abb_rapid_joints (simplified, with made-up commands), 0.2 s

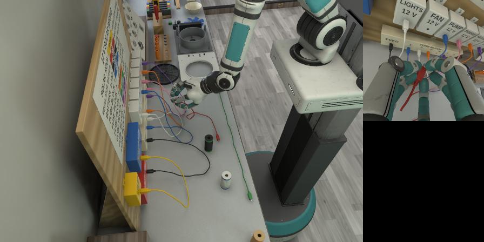R joints -14 32 139 44 -45 100, 556 -3 301, 72 -33 -61, -57 -79 -24, 22, tips 0 -19 146, 18 -6 146, 11 15 147, -11 16 147, -18 -7 147. Torso joints 922. Base. Camera 561 767 1059, -1 -65 -76, -100 8 -5
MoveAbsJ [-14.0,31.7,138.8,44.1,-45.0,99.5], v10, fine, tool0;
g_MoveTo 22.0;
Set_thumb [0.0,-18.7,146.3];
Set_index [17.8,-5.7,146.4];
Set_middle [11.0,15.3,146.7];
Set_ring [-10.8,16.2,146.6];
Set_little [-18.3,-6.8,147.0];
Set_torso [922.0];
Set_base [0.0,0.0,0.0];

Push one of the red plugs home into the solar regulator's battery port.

MoveAbsJ [-17.5,34.1,136.3,39.9,-44.3,100.6], v300, fine, tool0;
g_MoveTo 18.2;
Set_thumb [0.0,-18.8,146.3];
Set_index [18.1,-6.4,146.6];
Set_middle [11.1,15.4,146.7];
Set_ring [-13.0,-0.6,139.9];
Set_little [-10.3,10.2,140.0];
Set_base [0.2,0.0,0.0];
